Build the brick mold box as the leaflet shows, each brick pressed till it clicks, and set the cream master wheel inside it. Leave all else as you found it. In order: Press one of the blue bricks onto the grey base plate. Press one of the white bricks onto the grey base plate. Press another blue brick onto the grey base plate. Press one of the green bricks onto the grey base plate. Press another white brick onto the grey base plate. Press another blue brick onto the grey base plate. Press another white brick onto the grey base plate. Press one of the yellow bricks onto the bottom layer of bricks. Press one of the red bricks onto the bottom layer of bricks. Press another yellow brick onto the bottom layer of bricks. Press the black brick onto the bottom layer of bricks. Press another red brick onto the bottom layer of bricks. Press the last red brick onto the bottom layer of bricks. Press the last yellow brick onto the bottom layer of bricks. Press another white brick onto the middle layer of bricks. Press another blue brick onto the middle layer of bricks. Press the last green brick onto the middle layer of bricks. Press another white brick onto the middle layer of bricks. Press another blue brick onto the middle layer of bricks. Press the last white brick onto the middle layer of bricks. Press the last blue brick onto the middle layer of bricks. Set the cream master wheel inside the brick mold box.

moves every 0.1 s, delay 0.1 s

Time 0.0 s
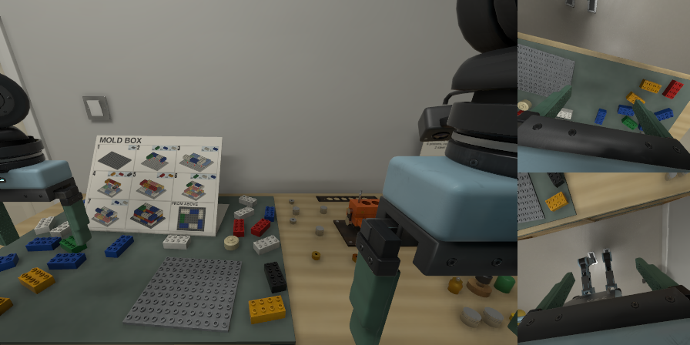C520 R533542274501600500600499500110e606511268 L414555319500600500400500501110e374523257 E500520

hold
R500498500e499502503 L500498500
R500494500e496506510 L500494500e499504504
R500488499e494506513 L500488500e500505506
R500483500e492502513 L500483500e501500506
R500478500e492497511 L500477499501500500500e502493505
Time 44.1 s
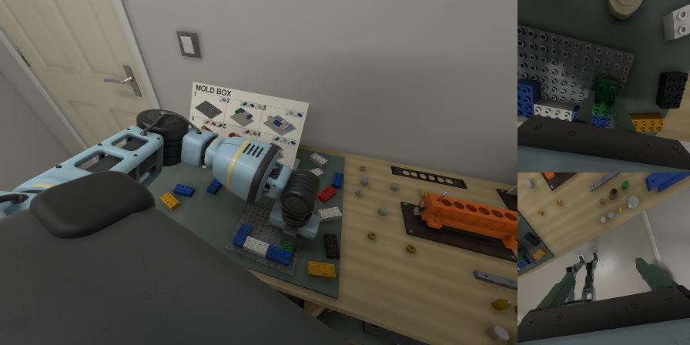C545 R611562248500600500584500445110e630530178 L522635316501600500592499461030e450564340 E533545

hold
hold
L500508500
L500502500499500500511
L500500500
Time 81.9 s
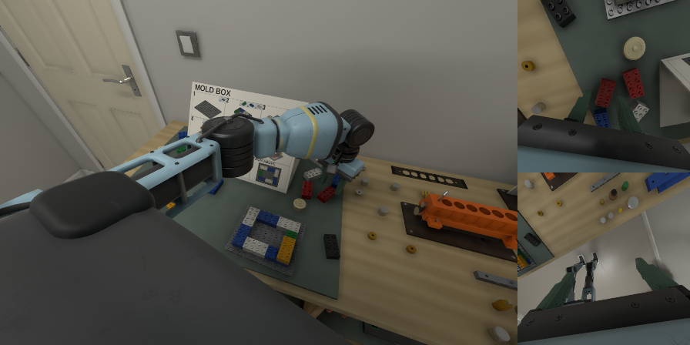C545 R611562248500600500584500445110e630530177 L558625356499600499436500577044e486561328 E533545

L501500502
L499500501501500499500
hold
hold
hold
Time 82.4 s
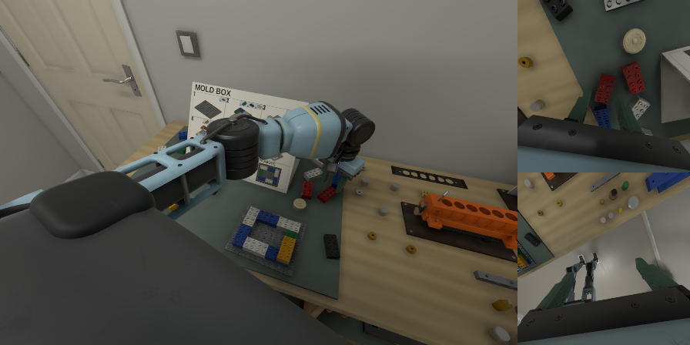C545 R611562248500600500584500445110e630530177 L559625357500600500437500577044e489560327 E533545

hold
L500513502
L500524504500501500500
L500527502
L501521501
L500515500
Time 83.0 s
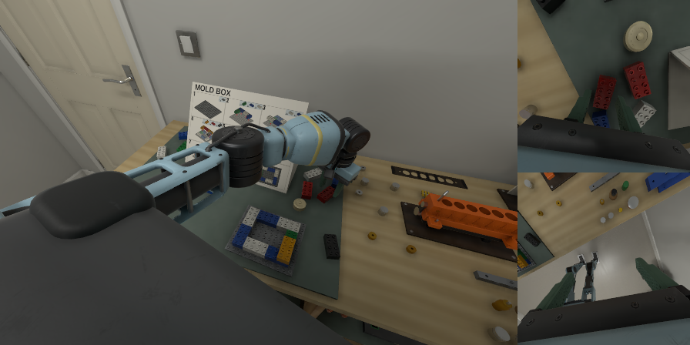C545 R611562248500600500584500445110e630530177 L559631358500600500437500578044e491564324 E533545

L500510500
L500505500
L500502500
hold
L500500500500500500460
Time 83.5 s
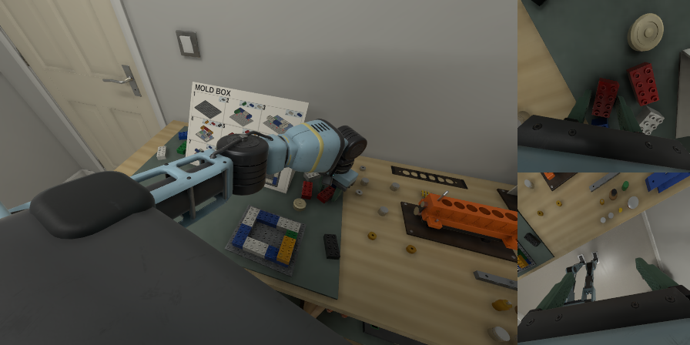C545 R611562248500600500584500445110e630530177 L559637358500600500437500578044e492566322 E533545

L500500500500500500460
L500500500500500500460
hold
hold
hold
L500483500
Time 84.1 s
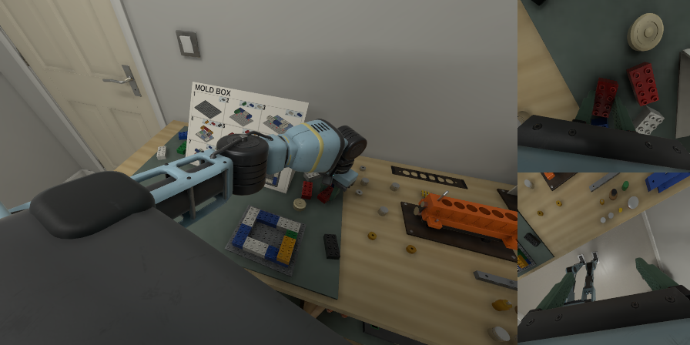C545 R611562248500600500584500445110e630530177 L559637358500600500437500578030e492566322 E533545

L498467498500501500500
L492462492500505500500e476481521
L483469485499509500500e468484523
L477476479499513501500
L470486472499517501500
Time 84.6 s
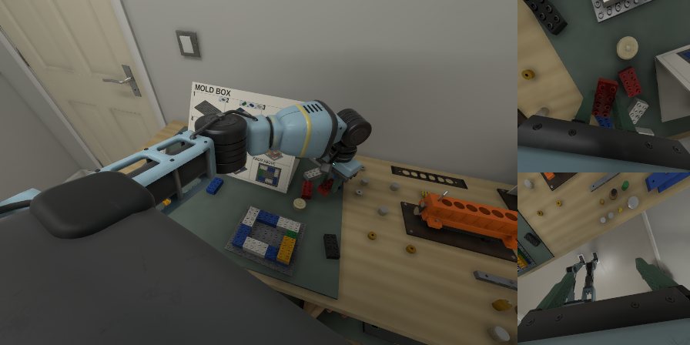C545 R611562248500600500584500445110e630530177 L556623355500600500443500582031e483560330 E533545

L465497466499520501500
L461500463499523500500
L459501461499524500500e457500511
L458501460499524501500
L458501460499525501500
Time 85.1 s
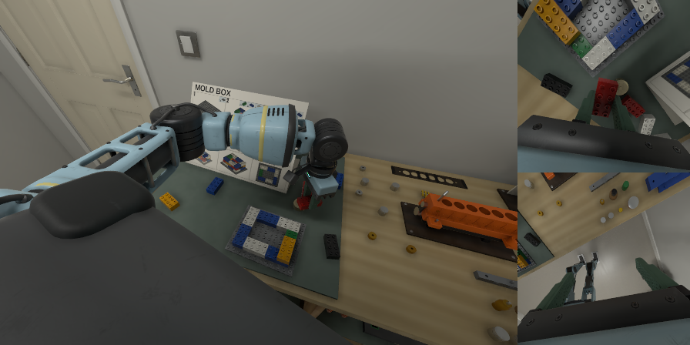C545 R611562248500600500584500445110e630530177 L535620336500600500481500598030e460560339 E533545

L459502460499525501500
L459502460499525500500
L458501460499525500500e469498501
L461502463499523501500e474497500
L471507472500517501500
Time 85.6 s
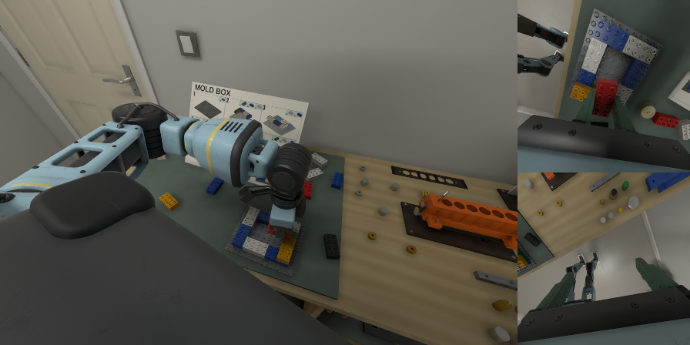C545 R611562248500600500584500445110e630530177 L513619315500600500526500597030e441559340 E533545

L483510483500510500500
L493509492499505501500
hold
hold
L500500500
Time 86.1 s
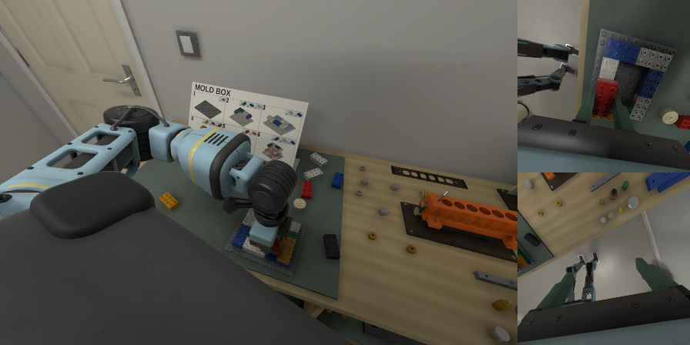C545 R611562248500600500584500445110e630530177 L506623309499600500539500592030e436561340 E533545

L500501500
L499506501500500499500
L498511501
L499514500
L501513499
L501508500
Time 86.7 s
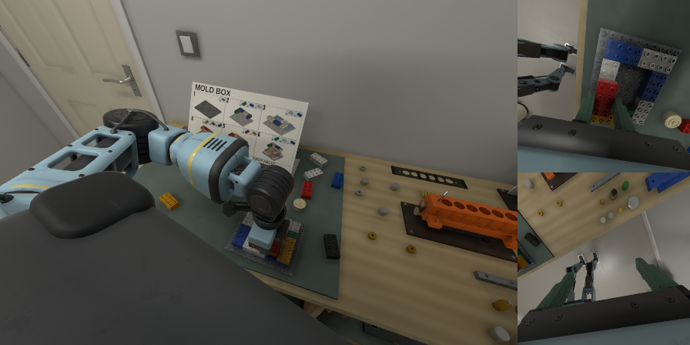C545 R611562248500600500584500445110e630530177 L506627309500600500539500592030e435563339 E533545

hold
L500500500
hold
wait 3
L500502500
L500504500
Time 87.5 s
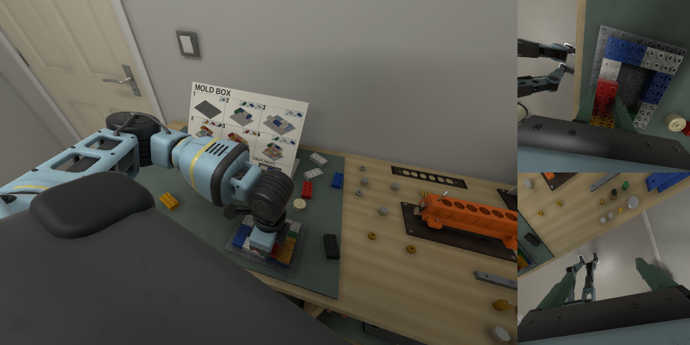C545 R611562248500600500584500445110e630530177 L506629309500600500539500592030e435564339 E533545

L500507500
L500509500
L500514500
L500517500499500501500
L500515500
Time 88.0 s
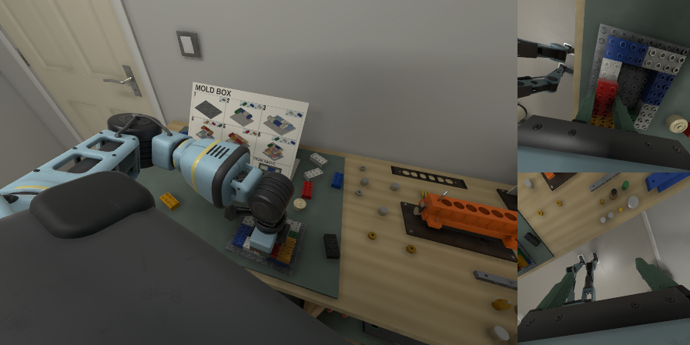C545 R611562248500600500584500445110e630530178 L506631309500600500539499592030e436565339 E533545

hold
hold
hold
L500508500
L500501500500500500511
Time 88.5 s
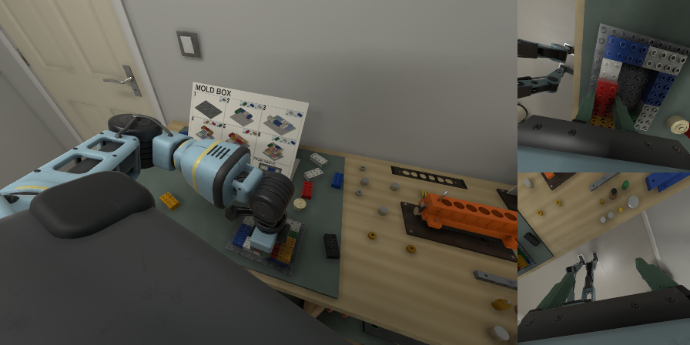C545 R611562248500600500584500445110e630530178 L506631309500600500539500592030e436565340 E533545

L500500500
hold
hold
hold
hold
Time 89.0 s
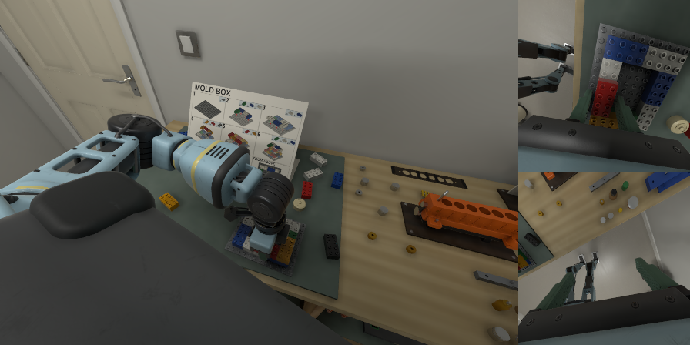C545 R611561248500600500584500445110e630530177 L506630309500600500539500592041e436565339 E533545

L499485500
L496471501
L482473506
L466486511e460484496
L454495516
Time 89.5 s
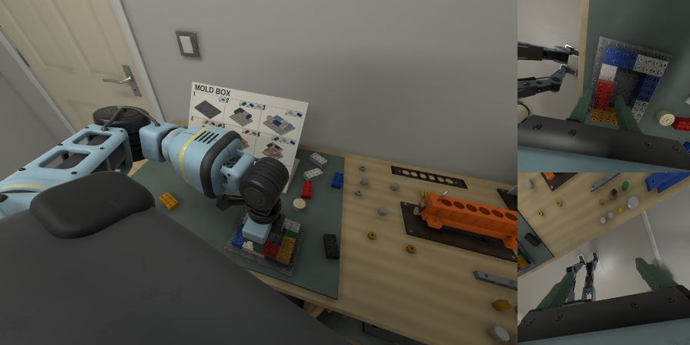C545 R611562248500600500584500445110e630530177 L501621310500600500539500592041e431561340 E533545

L450500517
L449503517
L450503517
L450503517499501500500
L449503517499501500503
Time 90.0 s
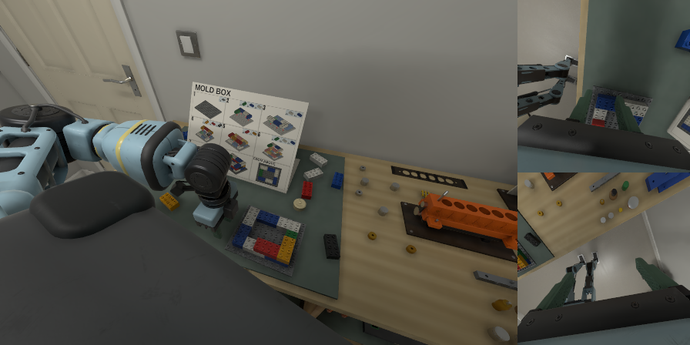C545 R611562248500600500584500445110e630530177 L475621320500600500539500592041e401555330 E533545

L450503517
L450503517
L450503517
L450503517
L449503518
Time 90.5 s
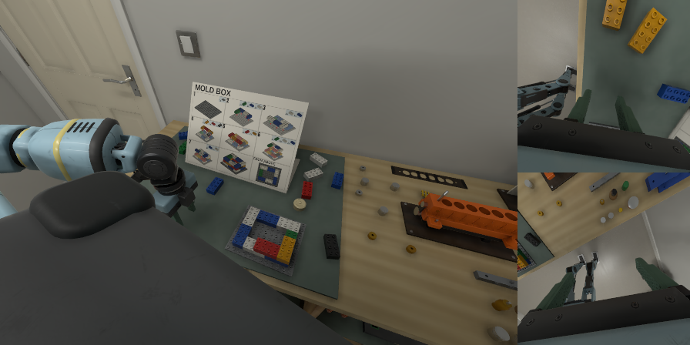C545 R611562248500600500584500445110e630530177 L448623330500600500540500592044e378548310 E533545

L449503518e479491465
L451503517500501500500e483495468
L453503516e487494473
L460502514
L469502511
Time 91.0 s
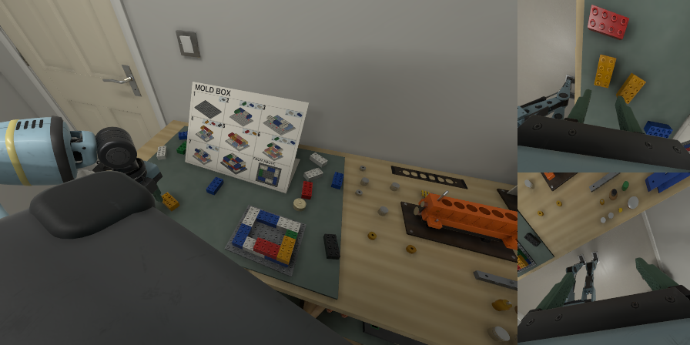C545 R611562248500600500584500445110e630530177 L421624339500600500541500591044e367543292 E533545

L483501506
hold
hold
hold
L500512498
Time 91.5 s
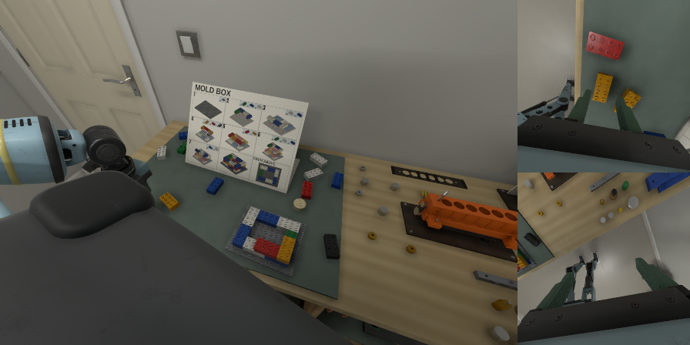C545 R611562248500600500584500445110e630530177 L415625341500600500541500591044e366541289 E533545

L500523497
L500526498
L501521499
L500515499
L500510500
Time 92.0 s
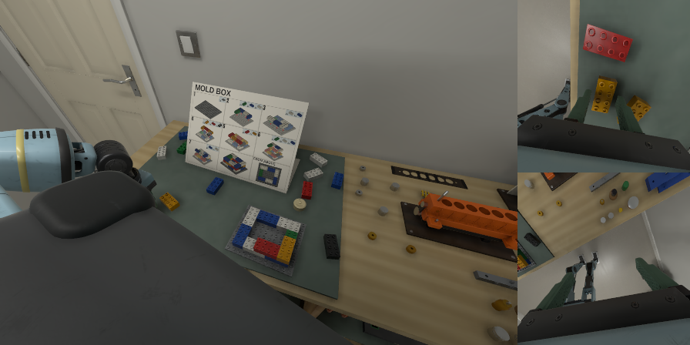C545 R611562248500600500584500445110e630530177 L415634340500600500541500591044e367542292 E533545

L500505500
hold
L500500500
L500500500500500500460
L500500500500500500460
L500500500500500500463
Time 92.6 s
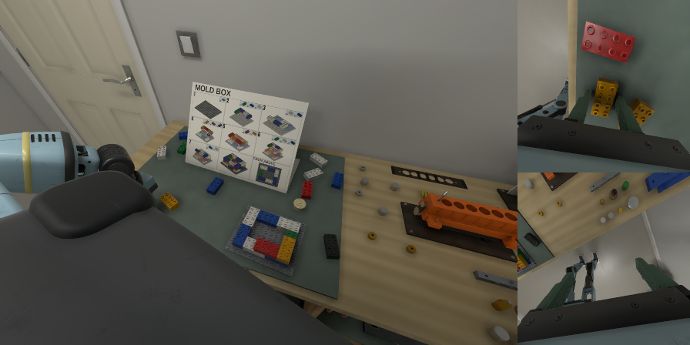C545 R611562248500600500584500445110e630530177 L415637340500600500541500591037e368543294 E533545

hold
hold
hold
L500484500
L503469499e494498486
L514463495
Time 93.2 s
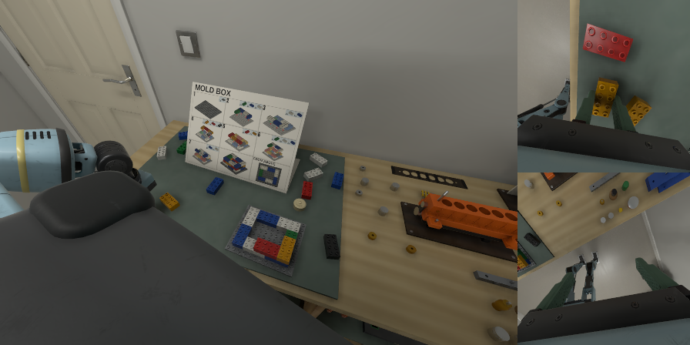C545 R611562248500600500584500445110e630530177 L415632340500600500541500591030e367542292 E533545

L527466491
L540479488
L548492485
L551499484500499500500
L552499484500499500500
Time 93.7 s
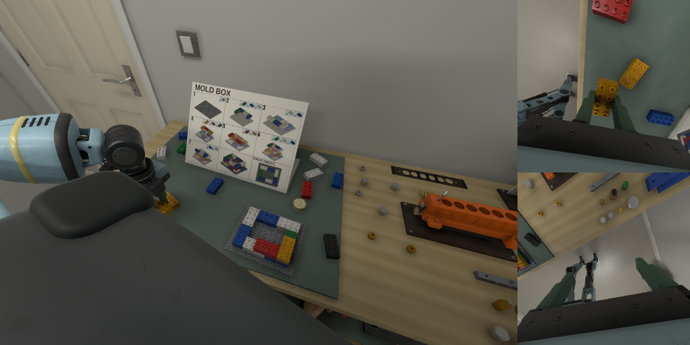C545 R611562248500600500584500445110e630530177 L433621334500600500541500591030e368543295 E533545

L552499483
L551499484
L551499484
L551499484500499500500e542512541
L551500483
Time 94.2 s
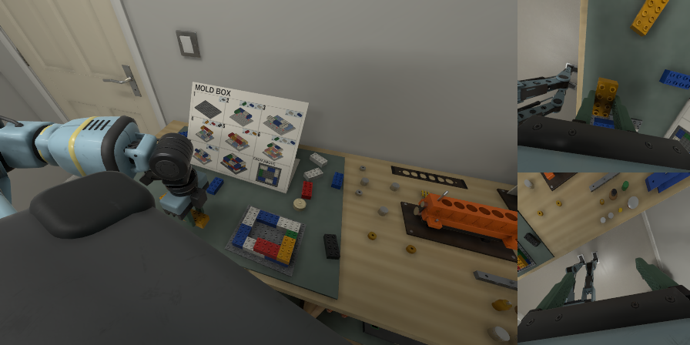C545 R611562248500600500584500445110e630530177 L461620325500600500540500592030e383550316 E533545

L551499484
L551500484
L548500485
L536505488
L522510493e527507509
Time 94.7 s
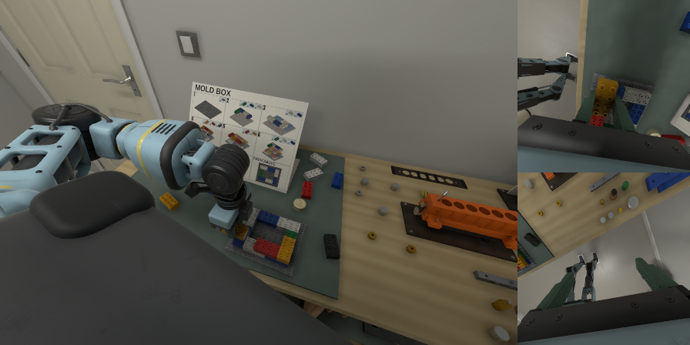C545 R611562248500600499584500445110e630530177 L488620316500600500539501592030e411557334 E533545

L509508497e512502504
hold
L500500500
hold
L500501500
L499505501501499500500
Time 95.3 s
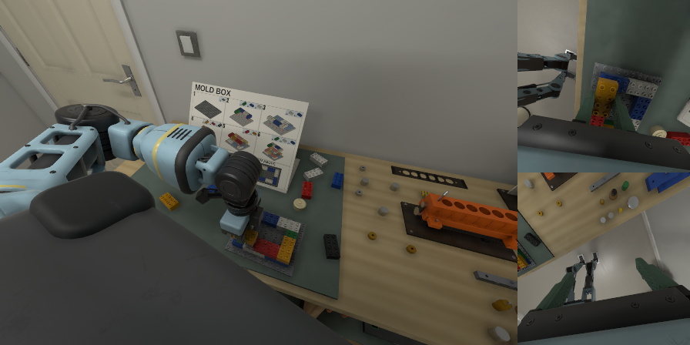C545 R611562248500600500584500445110e630530177 L491623315500600500539500592030e418558337 E533545

L499510502
L500514501
L501513500
L500508500
L500503500
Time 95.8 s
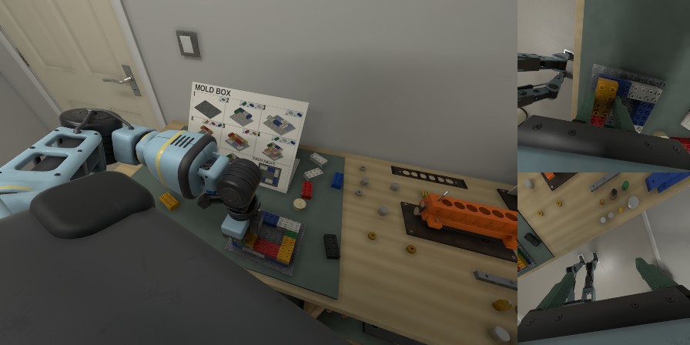C545 R611562248500600500584500445110e630530177 L491628315500600500538500592030e418561336 E533545

hold
hold
L500500500499500500500
L500500500499501499500
L500502500
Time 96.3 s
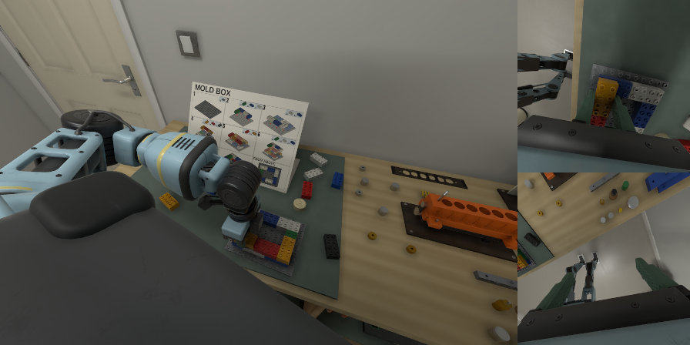C545 R611562248500600500584500445110e630530177 L491629315500600500538500592030e418561336 E533545

L500504499
L500507499
L500509500
L500513500
L500517500
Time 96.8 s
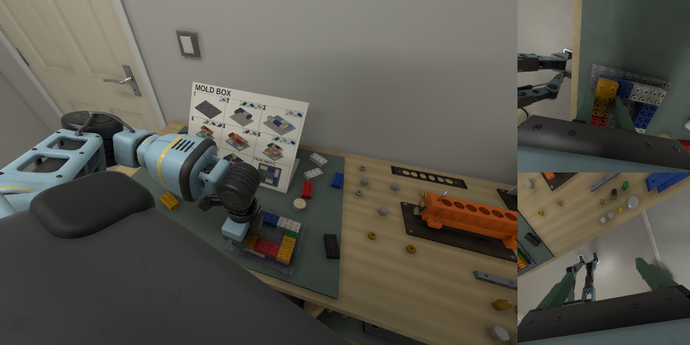C545 R611562248500600500584500445110e630530177 L491630315501600500539500592030e418562336 E533545

L500515500
hold
hold
hold
L500508500
L500502500499500500511
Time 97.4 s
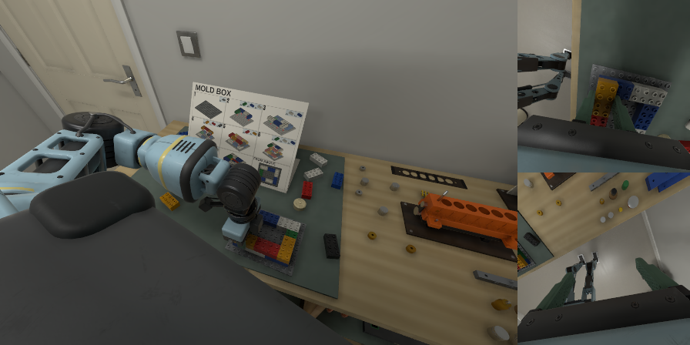C545 R611562248500600500584500445110e630530178 L492631316501600500539500592030e418562336 E533545

L500500500
hold
hold
hold
hold
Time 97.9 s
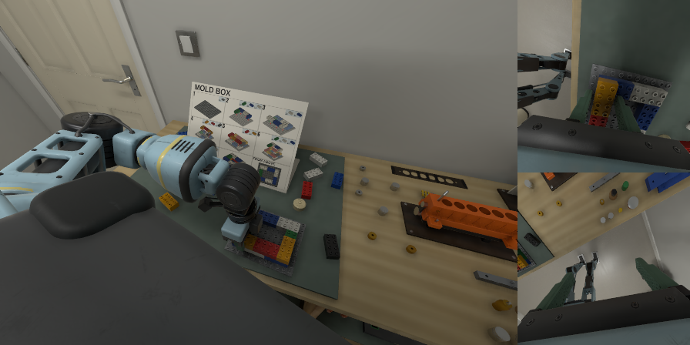C545 R611561248500600500584500445110e630530177 L491630315501600499539500592041e417562336 E533545

hold
L501485500
L504471499500503501500
L520473498500513501500
L537484498500523500500e541492512
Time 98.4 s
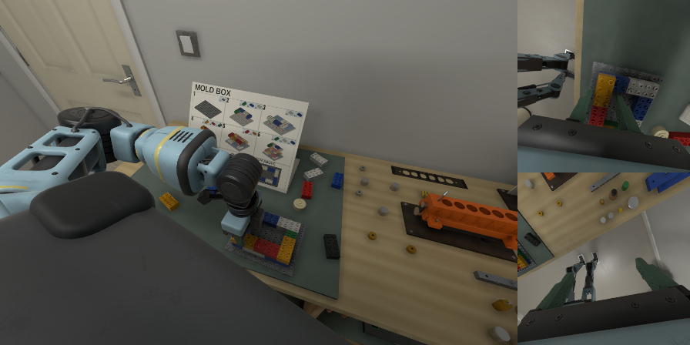C545 R611561248500600500584500445110e630530177 L493623315500600499542500591041e418560336 E533545

L549493498500530500500
L554497497500534500503
L554499496500535500500
L554500496500535500500
L554501497500534500500
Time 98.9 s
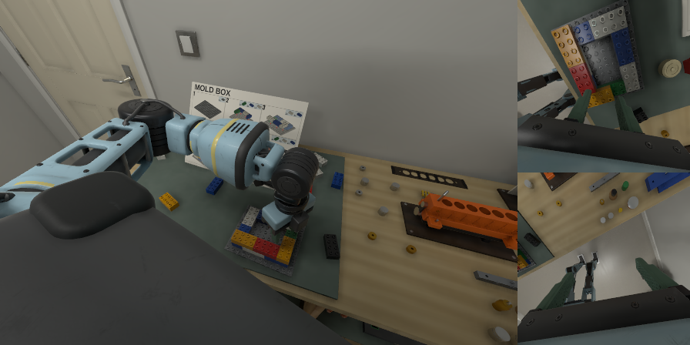C545 R611561248500600500584500445110e630530177 L517619313500600499582501557044e444558341 E533545

L554501497501534500500
L553501497501534499500e550495489
L549503497500532499500
L534510498500522500500
L517516499500512500500
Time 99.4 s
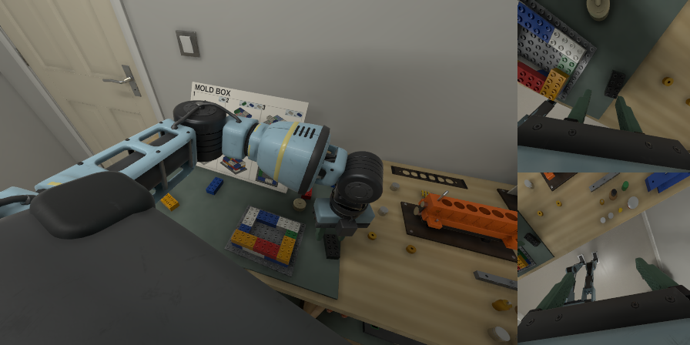C545 R611561248500600500584500445110e630530177 L545620311500600500600500499044e472557336 E533545

L505512501
L501505501500501499500
hold
hold
L503504503501499500500
L505509506501498500500
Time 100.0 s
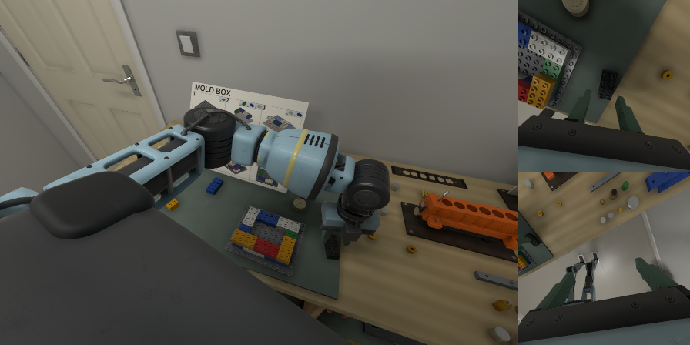C545 R611561248500600500584500445110e630530177 L549625311500600500599500488044e476559334 E533545

L504514505500498500500
L501516502500498499500
L500519500
L500519501500499500500
L500516500
